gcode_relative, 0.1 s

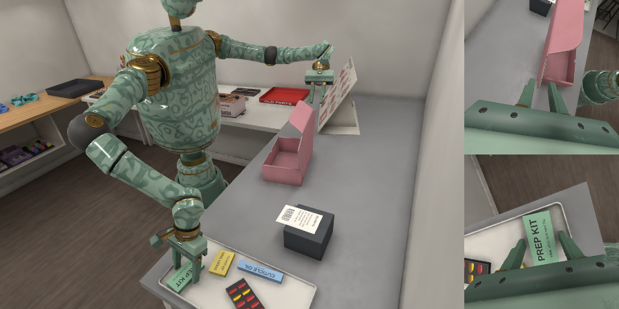R 316 -583 20, -9 -28 -96, -96 28 1, 65. L 552 166 228, -2 -62 -78, -100 1 1, 27. Base. Camera 691 -937 671, -39 76 -52, 92 38 -13

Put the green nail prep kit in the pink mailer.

T1 G91 G1 X0.1 Y0.2 Z-0.9 A0.0 B0.0 C0.0 S62.1
